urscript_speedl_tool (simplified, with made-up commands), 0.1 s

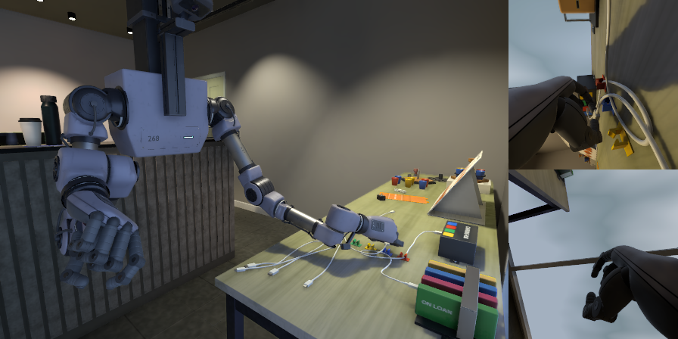R -211 209 304, -3 73 -68, 96 -18 -23, 16, tips 15 25 108, 23 68 109, 5 44 74, -11 40 66, -27 38 59. L 462 389 829, 57 55 61, -78 15 61, 5, tips 16 -31 109, 22 -57 110, 5 -46 62, -12 -43 55, -28 -41 50. Base. Camera 1239, 0 16 99, 100 0 0

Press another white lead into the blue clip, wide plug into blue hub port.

right: speedl(in_tool([0.000, 0.000, 0.000, 0.00, 0.00, 0.00]), a=5)
right: rq_move(214)
right: set_thumb([0.000, 0.000, 0.000])
right: set_index([0.000, 0.000, 0.000])
right: set_middle([0.000, 0.000, 0.000])
right: set_ring([0.000, 0.000, 0.000])
right: set_little([0.000, 0.000, 0.000])
left: speedl(in_tool([0.000, 0.000, 0.000, 0.00, 0.00, 0.00]), a=5)
left: rq_move(255)
left: set_thumb([0.000, 0.000, 0.000])
left: set_index([0.000, 0.000, 0.000])
left: set_middle([0.000, 0.002, 0.013])
left: set_ring([0.000, 0.000, 0.000])
left: set_little([0.000, 0.000, 0.013])
set_base([0.000, 0.000, 0.00])
